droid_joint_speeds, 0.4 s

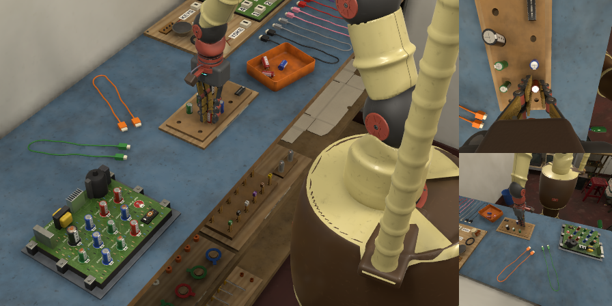R joints 25 31 34 88 0 27 72, 546 -238 802, 0 0 -100, -99 13 0, 16. Torso joints 245. Camera -86 982 1961, 31 -66 -69, -90 -44 1

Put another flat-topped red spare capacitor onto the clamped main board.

[-0.01, -0.22, -0.06, 0.11, 0.00, 0.16, 0.00, 1.00, 0.000]
